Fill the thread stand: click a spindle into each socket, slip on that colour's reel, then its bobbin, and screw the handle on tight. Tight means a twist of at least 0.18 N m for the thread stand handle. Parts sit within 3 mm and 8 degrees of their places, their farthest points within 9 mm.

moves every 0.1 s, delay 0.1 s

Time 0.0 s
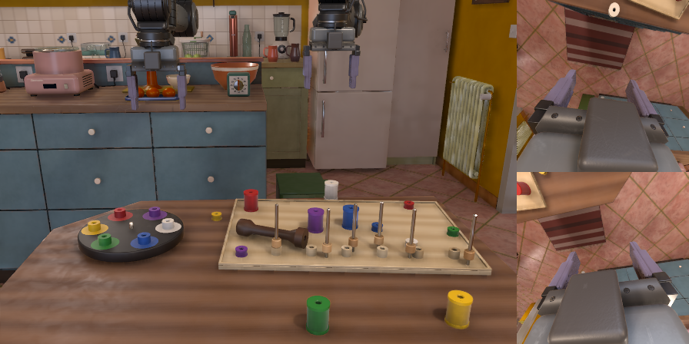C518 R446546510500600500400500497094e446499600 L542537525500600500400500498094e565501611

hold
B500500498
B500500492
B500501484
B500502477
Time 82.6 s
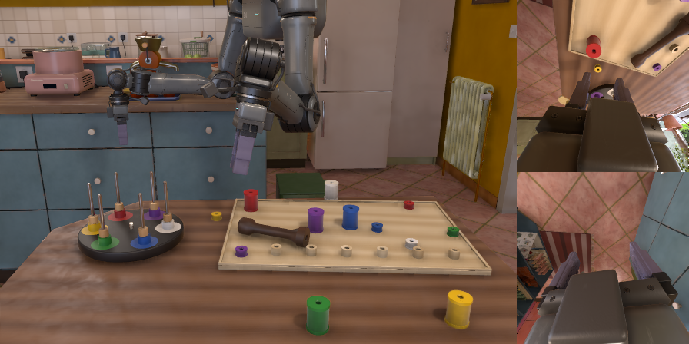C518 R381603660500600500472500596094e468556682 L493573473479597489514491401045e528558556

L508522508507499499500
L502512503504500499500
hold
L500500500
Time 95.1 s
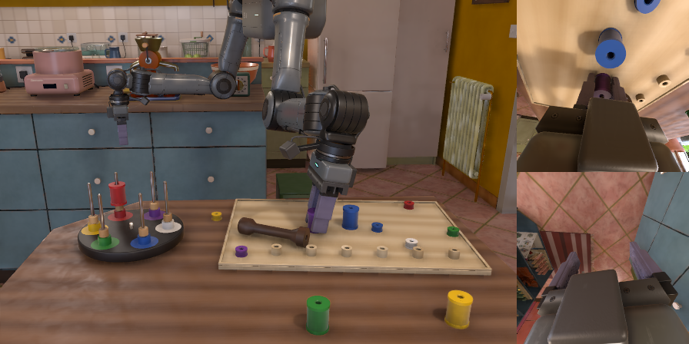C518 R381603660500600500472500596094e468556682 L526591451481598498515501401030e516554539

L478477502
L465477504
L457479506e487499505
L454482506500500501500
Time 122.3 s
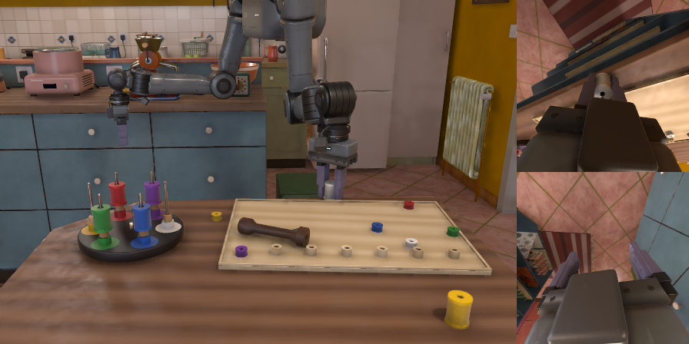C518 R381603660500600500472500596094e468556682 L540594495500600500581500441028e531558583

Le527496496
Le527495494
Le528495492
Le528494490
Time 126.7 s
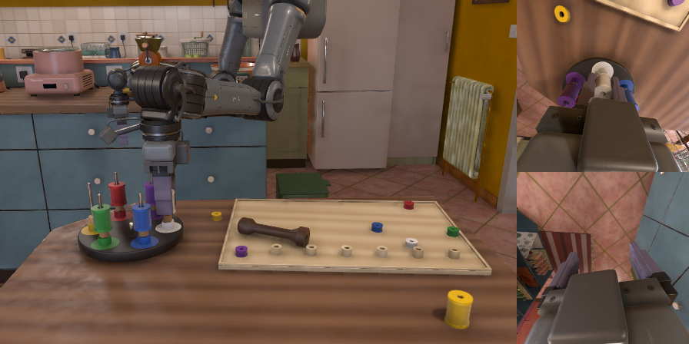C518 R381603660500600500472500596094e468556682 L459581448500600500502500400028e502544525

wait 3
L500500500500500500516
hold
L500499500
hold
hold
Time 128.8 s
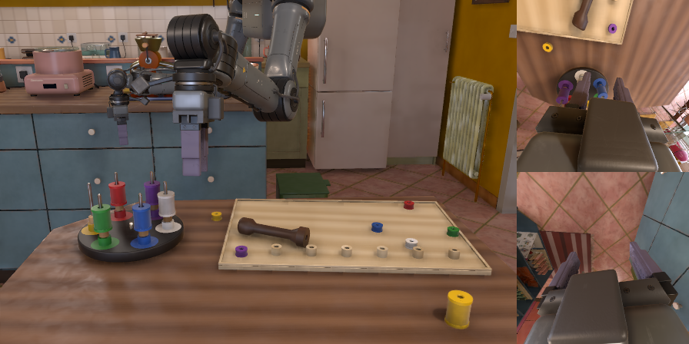C518 R381603660500600500472500596094e468556682 L477560436501598481486482403044e512543521

L531505483499509493500
L531504483499510493500
L533505481498511493500
L536506479496512493500
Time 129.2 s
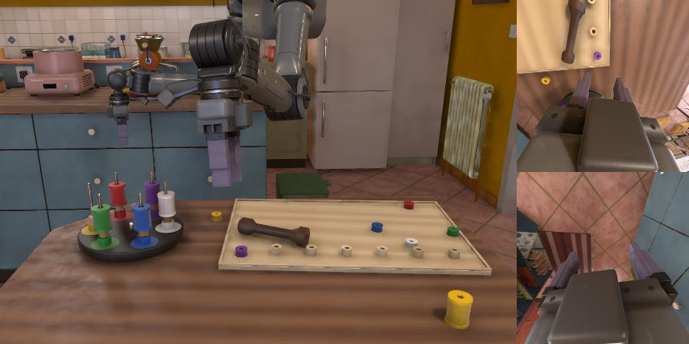C518 R381603660500600500472500596094e468556682 L491562428508597479469482407044e518542518

L540506477494513492500
L542506475493514491500
L543506475493514491500
L543505475493514491500
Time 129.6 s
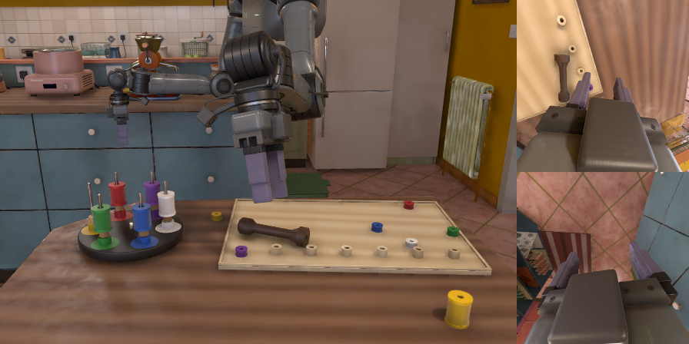C518 R381603660500600500472500596094e468556682 L507565418514594469450479416044e525542517

L543506474493514490500
L543506474493513490500
L544505475493513489500e532490497
L544505475493513488500e534487496
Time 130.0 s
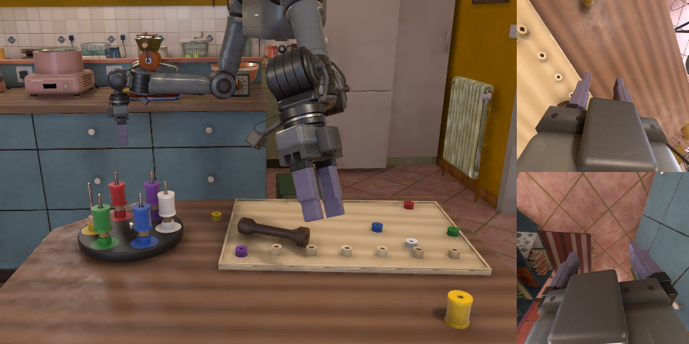C518 R381603660500600500472500596094e468556682 L526568406520587455431480431044e537540516

L543505475494512488500e532486496
L543506475494512488500e530484495
L543506474494512488500e528481494
L543507475494511488500
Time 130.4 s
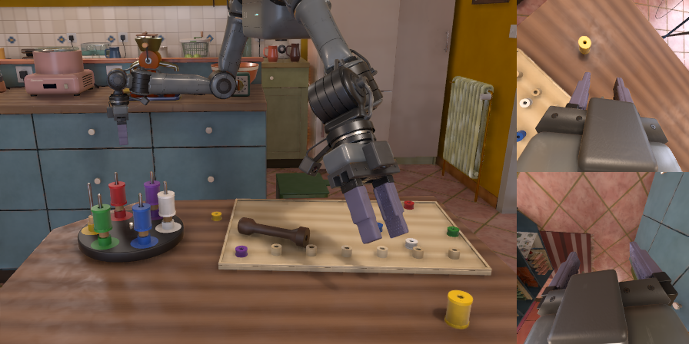C518 R381603660500600500472500596094e468556682 L546570395526578443416489447044e551533514

L542511476495509489500
L539516478497507491500
L527519484498504495500
L514519491
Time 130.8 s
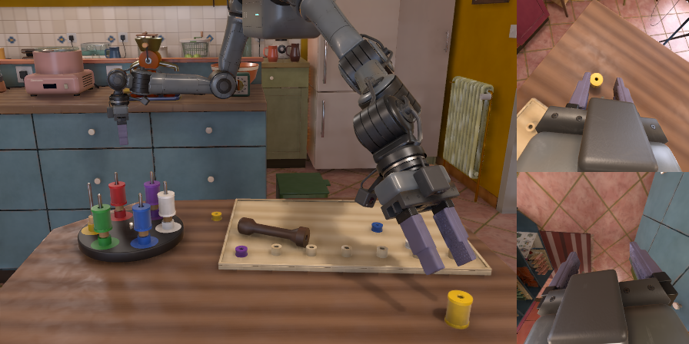C518 R381603660500600500472500596094e468556682 L564577384529570435409500459044e558523508

L505512497
L501504500500500499500
L500500500
L500500500500500500500
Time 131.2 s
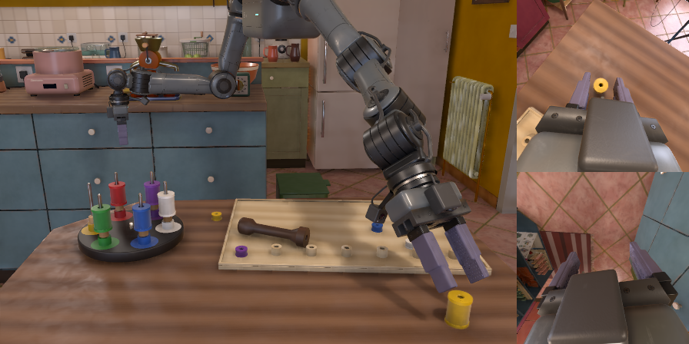C518 R381603660500600500472500596094e468556682 L566580383529570435409500459044e557523507

L500501500
L500506501
L500511501
L500514501
L499514500500500500479
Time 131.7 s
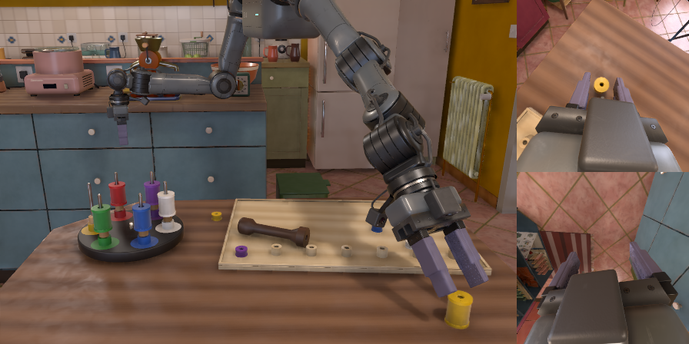C518 R381603660500600500472500596094e468556682 L566582383529570435409500459044e556523507

L500510500
L500505500
hold
hold
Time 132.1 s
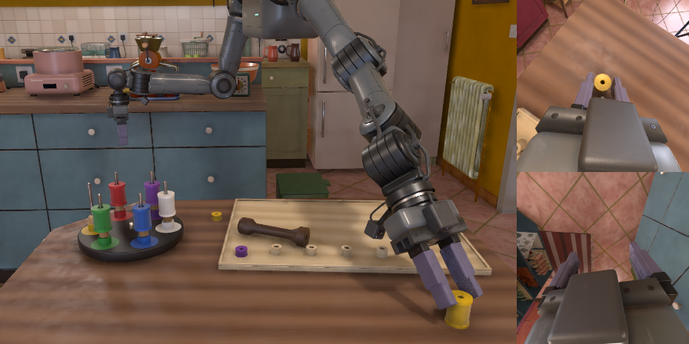C518 R381603660500600500472500596094e468556682 L565587383529570435409500459028e554523506

hold
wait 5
L498491501
L494480503
L481474508500502501500
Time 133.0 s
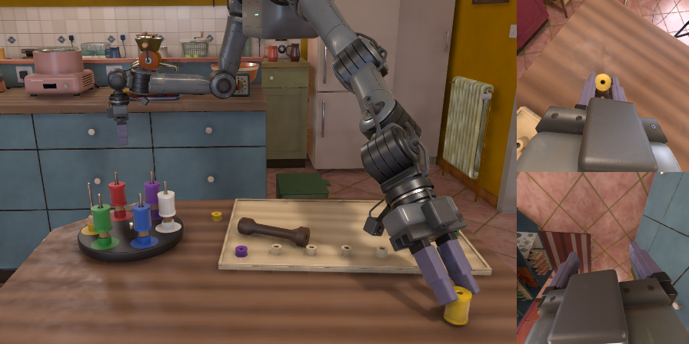C518 R381603660500600500472500596094e468556682 L565584384529570435409500459027e555523506

L467475514500504501500
L458480518501505500500e509511516
L453486520501506500500
L451490520501508500500
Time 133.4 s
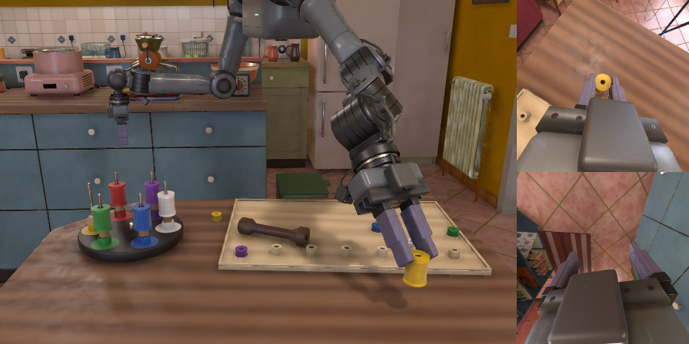C518 R381603660500600500472500596094e468556682 L547573392524570433406500466027e560529514

L451491520502509501500
L451492521502509501500
L450491520501509500500
L451491520501509500500
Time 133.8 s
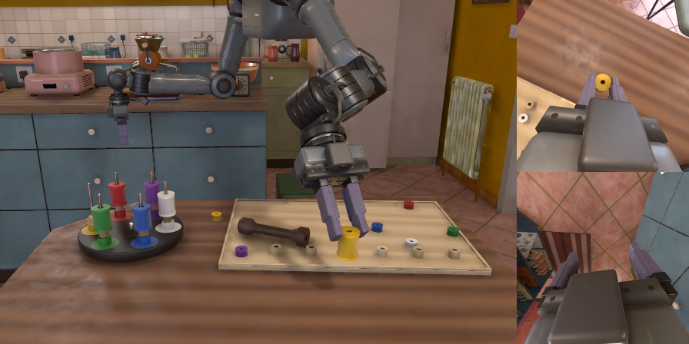C518 R381603660500600500472500596094e468556682 L526569401515572432402500479027e557535519

L451491520501509501500e491507504
L451492520500509501500e491506502
L452491520500509500500
L452491521500509500500
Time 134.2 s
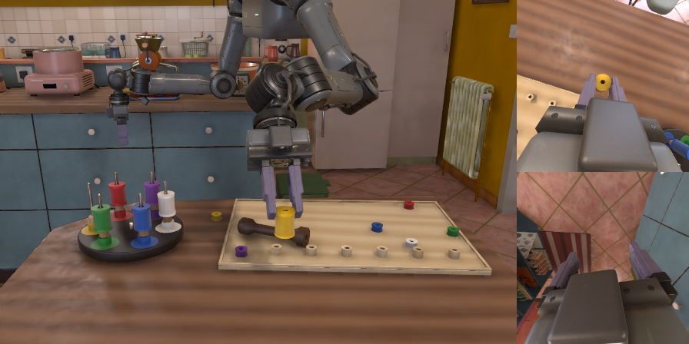C518 R381603660500600500472500596094e468556682 L507566409506572431400500491027e554537520

L451491521500509501500
L451491521500509500500
L452490520500509500500
L452490520500509501500
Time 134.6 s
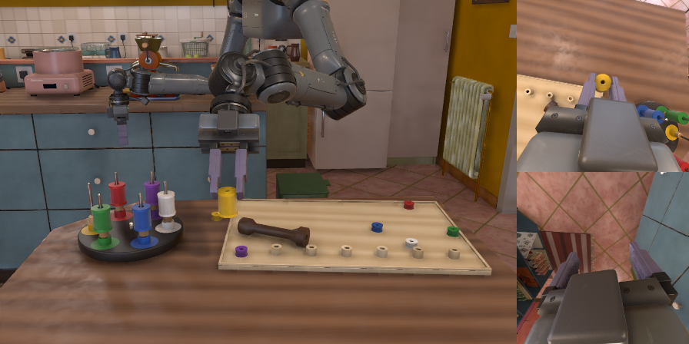C518 R381603660500600500472500596094e468556682 L483561420496572431400500506027e546541520

L452491521500508501500
L452491521500508500500
L452491520499509500500
L451491520499509500500
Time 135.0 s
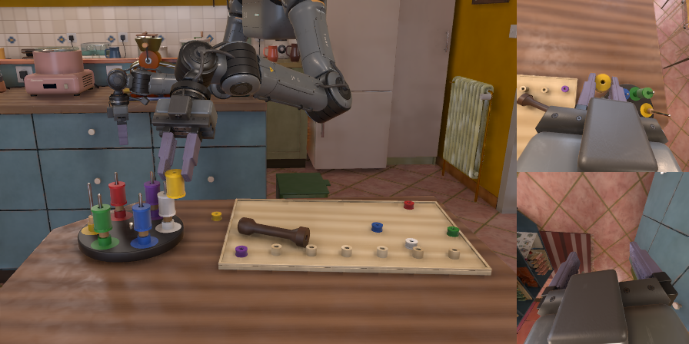C518 R381603660500600500472500596094e468556682 L461557430486571431402500519027e537542519

L452491521499509500500e480497492
L452490521499509501500e480495491
L452492521499508501500e479495492
L453497521499506500500
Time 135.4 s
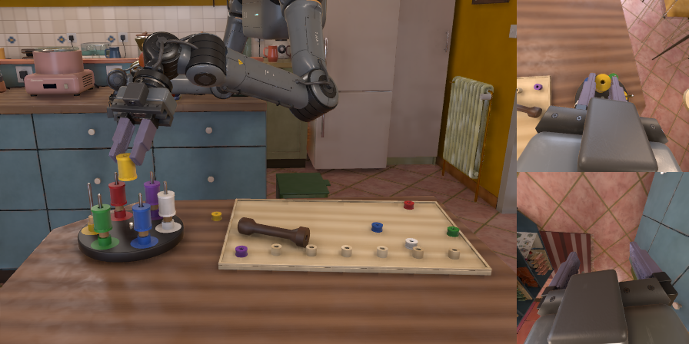C518 R381603660500600500472500596094e468556682 L443553438478570432405500530027e531540516

L457502519499504500500
L470508513
L484513507500501501500
L494510503
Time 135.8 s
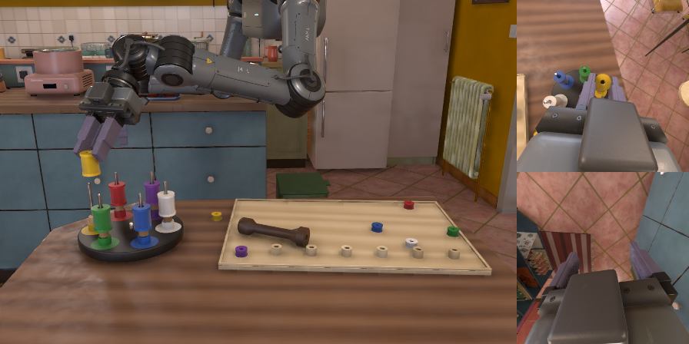C518 R381603660500600500472500596094e468556682 L426556446475569433406500535027e523537511

L499505501500501500500
L500501500
hold
hold
hold
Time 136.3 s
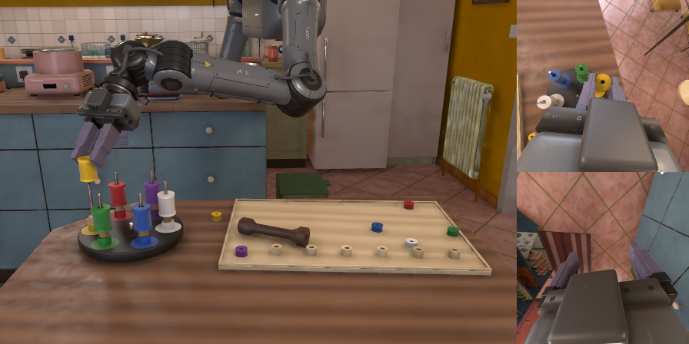C518 R381603660500600500472500596094e468556682 L426557446474569433407500536027e523536511

L499499500
hold
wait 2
L500505500
L500510499
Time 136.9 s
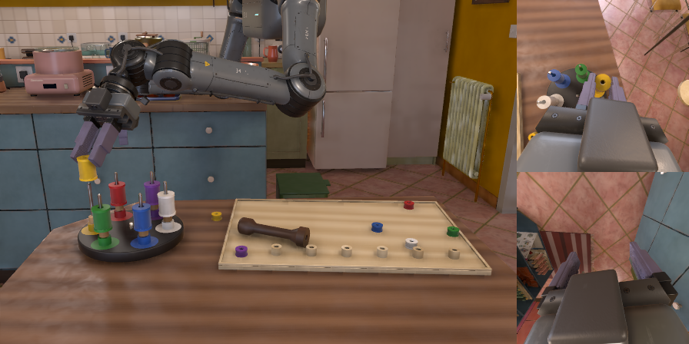C518 R381603660500600500472500596094e468556682 L425557446474569433407500536027e523536511

L500512499
L500515500
L500523500
L500529500
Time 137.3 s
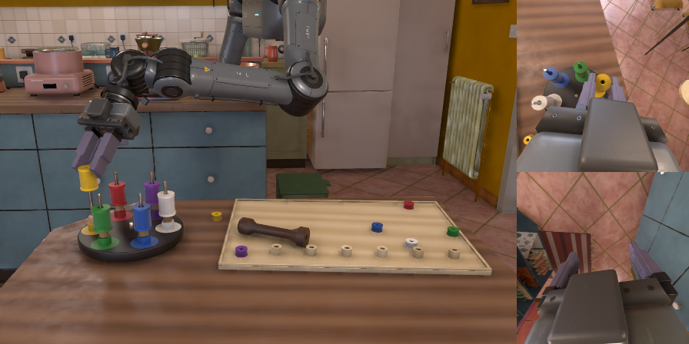C518 R381603660500600500472500596094e468556682 L425562446474569433407500536027e524536510

L500527500
L500521500
L500511500
hold
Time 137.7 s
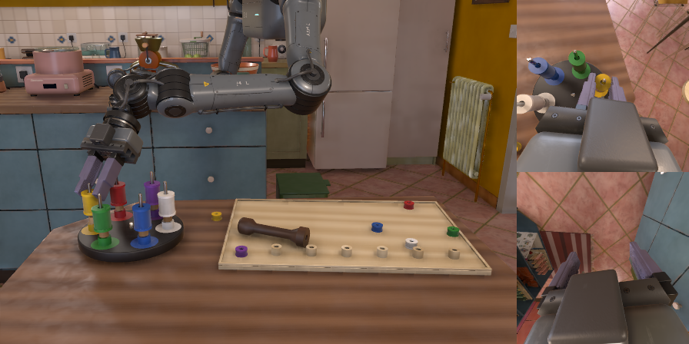C518 R381603660500600500472500596094e468556682 L425574446474569433407500536027e526535509

hold
L500500500500500500517
hold
hold
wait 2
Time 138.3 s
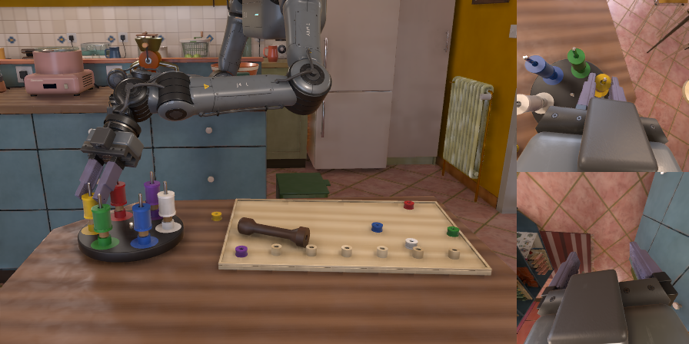C518 R381603660500600500472500596094e468556682 L425575445474569433407500536038e526535509

hold
hold
hold
L500488500
L501476500500499500491
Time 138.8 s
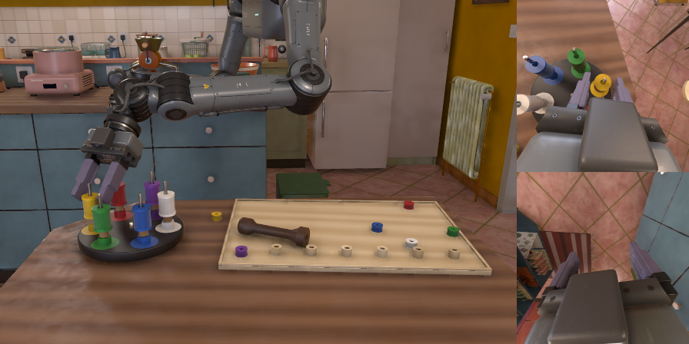C518 R381603660500600500472500596094e468556682 L425574446474570433407500536044e526535509

L504466502502498501500
L509463504503497503500
L516475507506493505500
L522490509510489506500
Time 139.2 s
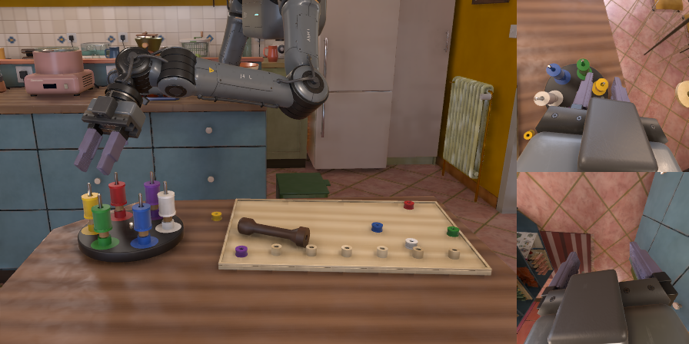C518 R381603660500600500472500596094e468556682 L429559447475572435405494530035e524540516

L523499509511488507500
L521503508511487507500
L520504508511487507500
L518504508510487506500
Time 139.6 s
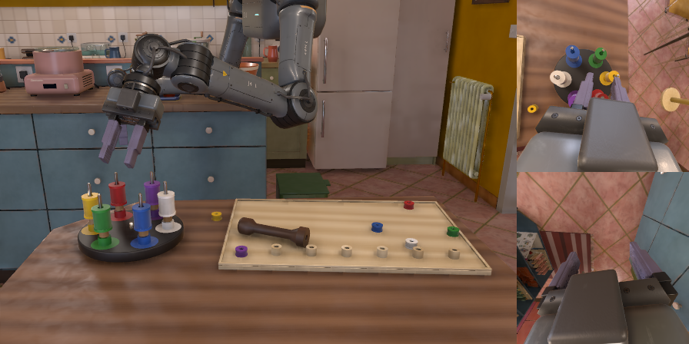C518 R381603660500600500472500596094e468556682 L438559451478579443402481512035e521548526

L519505509510486505500
L519506508510486505500
L519506508510486505500
L519505509510485505500
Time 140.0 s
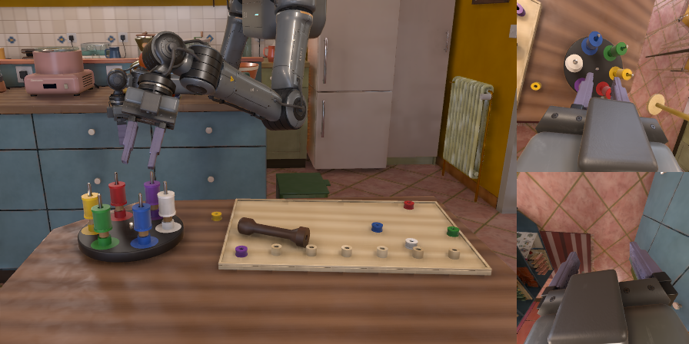C518 R381603660500600500472500596094e468556682 L447562454482586452405473488035e516552536

L519505509510485505500e488504515
L519506508510485504500
L519506508510485503500
L519505508509485503500
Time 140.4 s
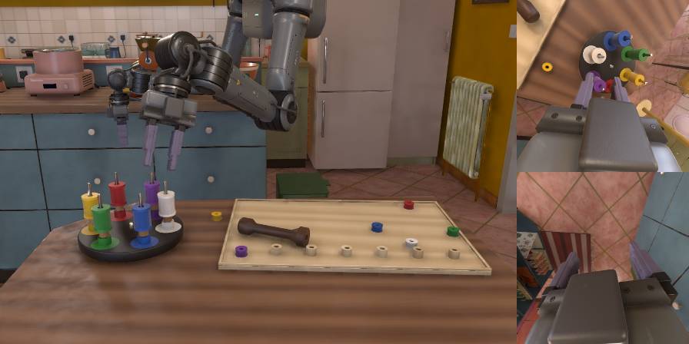C518 R381603660500600500472500596094e468556682 L456564459486592463414470459035e511554544

L519506509509485503500
L519507509509485502500
L518507508509484501500
L519507507509484501500
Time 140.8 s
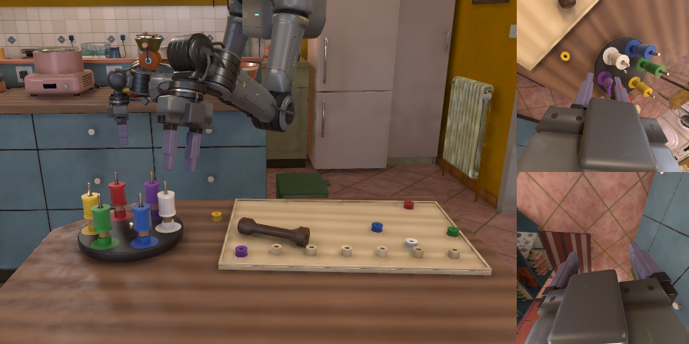C518 R381603660500600500472500596094e468556682 L465567462490596474427475436035e510555547

L518509508509484501500
L516511508508485501500
L515512507507485500500
L514512506506485500500
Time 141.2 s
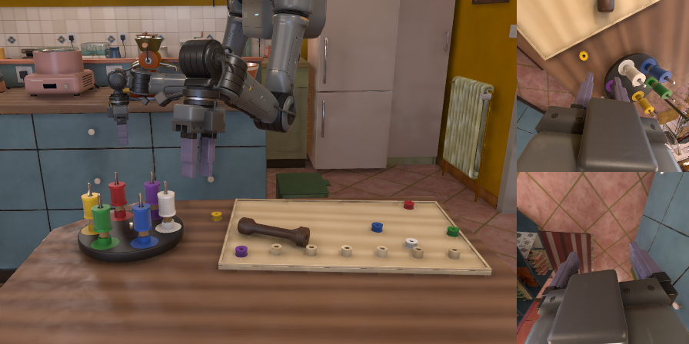C518 R381603660500600500472500596094e468556682 L472572466494599484445483418035e512556548

L512513505506485500500
L510516505506486500500
L510519505506485499500
L509522505507485499500
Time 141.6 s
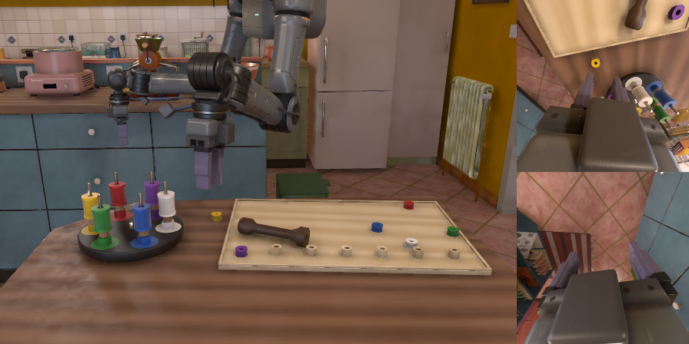C518 R381603660500600500472500596094e468556682 L477579468497600492466491406035e514556549

L506524504507489498500
L503522503506494498500
L502513501503497499500
L501504500
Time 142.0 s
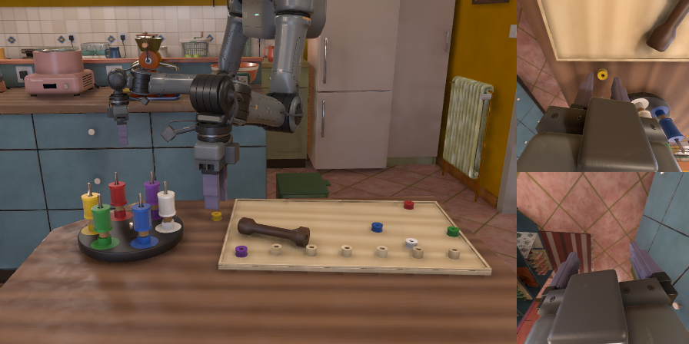C518 R381603660500600500472500596094e468556682 L479587469500600500477500403035e515556549

hold
hold
L499505500
L499510500
L499513500
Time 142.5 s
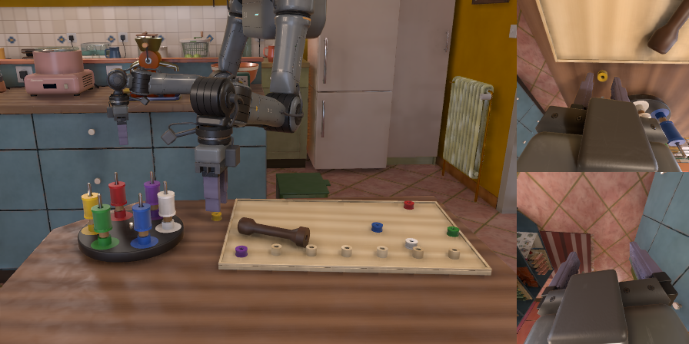C518 R381603660500600500472500596094e468556682 L479589469500600500477500403035e515556549

L500513500500501500479
L500509500
L500505500
L500502500
